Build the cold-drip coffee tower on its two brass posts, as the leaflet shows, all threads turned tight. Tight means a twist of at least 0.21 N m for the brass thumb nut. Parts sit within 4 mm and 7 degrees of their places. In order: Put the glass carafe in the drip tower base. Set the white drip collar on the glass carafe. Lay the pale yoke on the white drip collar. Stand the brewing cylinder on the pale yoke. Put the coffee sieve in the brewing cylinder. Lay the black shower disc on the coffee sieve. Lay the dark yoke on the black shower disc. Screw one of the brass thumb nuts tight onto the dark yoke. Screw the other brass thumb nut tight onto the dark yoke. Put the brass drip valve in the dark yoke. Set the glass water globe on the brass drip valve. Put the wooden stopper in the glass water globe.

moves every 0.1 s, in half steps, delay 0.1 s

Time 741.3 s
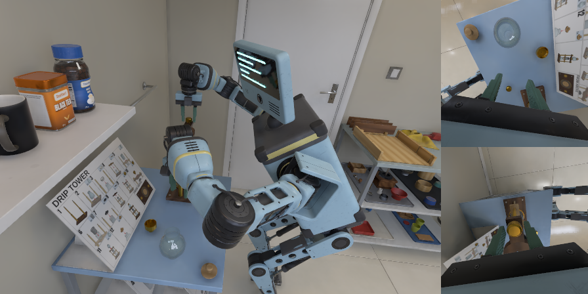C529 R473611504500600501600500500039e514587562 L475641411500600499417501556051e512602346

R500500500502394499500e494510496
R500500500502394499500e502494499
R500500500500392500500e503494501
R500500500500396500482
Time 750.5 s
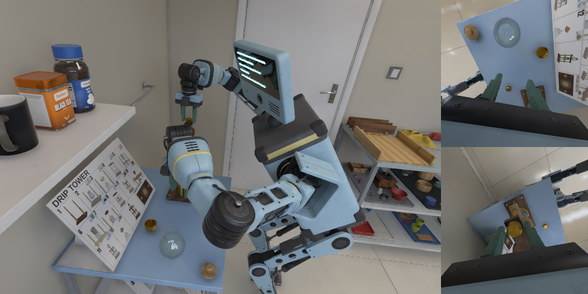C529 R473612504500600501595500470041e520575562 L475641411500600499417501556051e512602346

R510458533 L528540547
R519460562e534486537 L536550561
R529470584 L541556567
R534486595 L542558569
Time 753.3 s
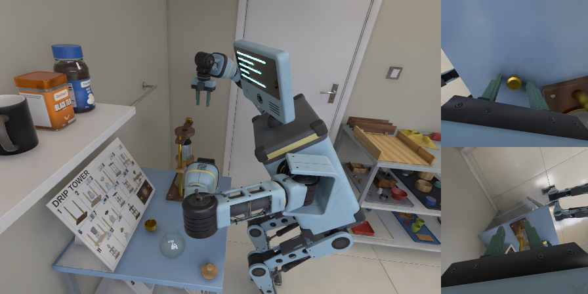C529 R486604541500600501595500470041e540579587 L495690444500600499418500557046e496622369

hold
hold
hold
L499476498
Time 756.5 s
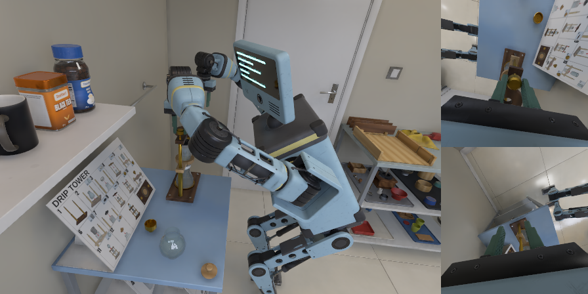C529 R486604541500600501595500470041e540579587 L468608461499600499400499507029e499580396

L500510500
L500510500
L500512500
L500500500500500500500
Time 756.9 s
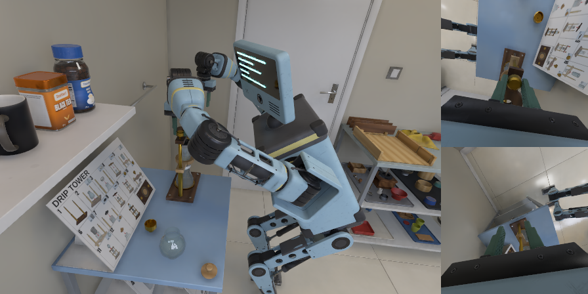C529 R486604541500600501595500470041e540579587 L468609461499600499400499507029e498580395

L500500500499500498500
hold
hold
hold
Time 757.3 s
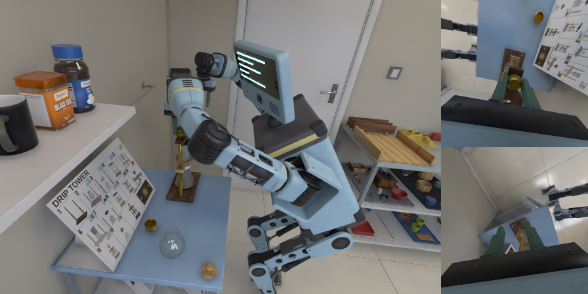C529 R486604541500600501595500470041e540579587 L468609461499600499400499507029e498580395

hold
L500498500
L500494500
L500492500
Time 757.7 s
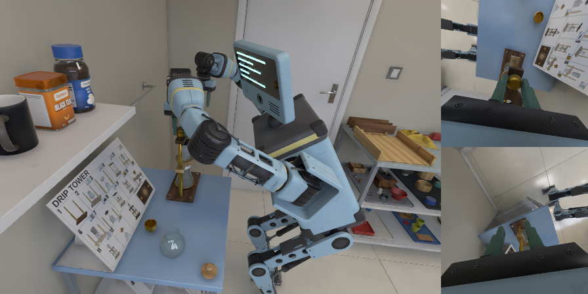C529 R486604541500600501595500470041e540579587 L468609461499600499400499507029e498580396

L500492500
hold
hold
hold
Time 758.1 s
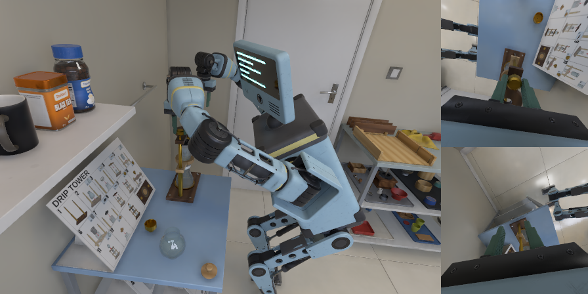C529 R486604541500600501595500470041e540579587 L468608461499600499400499507029e498580396

L500500500
L500504500
L499506498
L499506498
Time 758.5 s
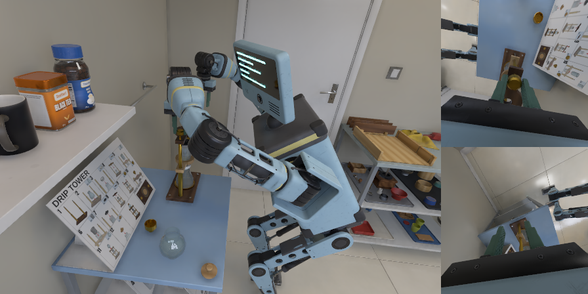C529 R486604541500600501595500470041e540579587 L468608461499600499400499507029e498580396

L499504498
L501502497
hold
L503500501
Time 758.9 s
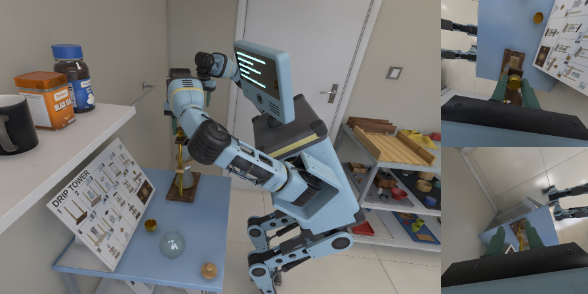C529 R486604541500600501595500470041e540579587 L468609461499600499400499507029e498580395

L502500504
L500500504
L497500503
L496502502
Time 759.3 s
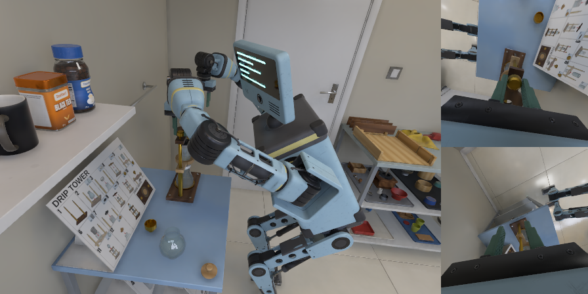C529 R486604541500600501595500470041e540579587 L468609461499600499400499507029e498580395

L496502500
L497502497
L498502496
L502502495
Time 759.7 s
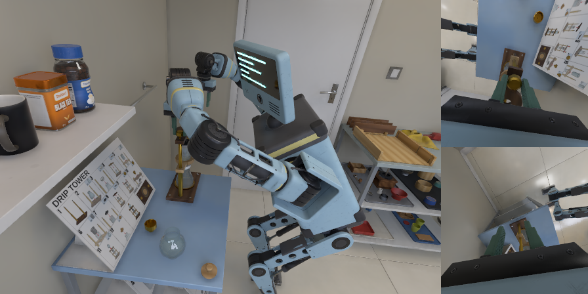C529 R486604541500600501595500470041e540579587 L467609461499600499400499507029e498581396

L503502497
L500502500
L501504502
L501508502
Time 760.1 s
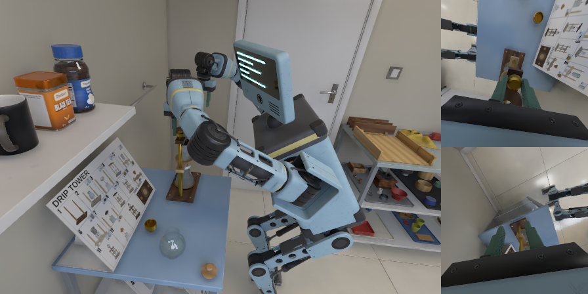C529 R486604541500600501595500470041e540579587 L467610461499600499400499507029e498581395

L501508502
hold
hold
L502500499500546500500
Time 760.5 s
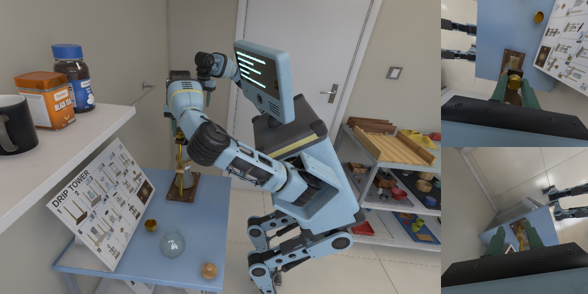C529 R486604541500600501595500470041e540579587 L467611461499600499400499507029e498581395

L502500499500590500500
L502500499500606500500e494514501
L502500499499608498500
L502500499498608501500e497504503
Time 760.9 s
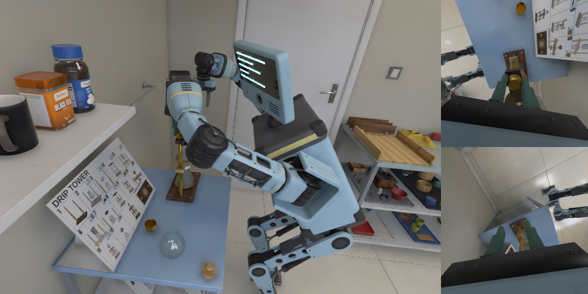C529 R486604541500600501595500470041e540579587 L467611461499600499418500557029e496584395

L502500499498608501500e504492498
L502500499497608499500
L504500498497606499500e498508501
L504500498497608499500e504494498
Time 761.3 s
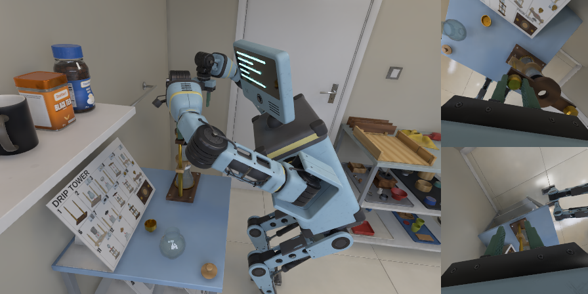C529 R486604541500600501595500470041e540579587 L467611461499600499475501597029e496585396

L503500497497608499500e504494498
L503500497498606501500
L503500497498606501500e500498500
L503502497496608502500e504490498
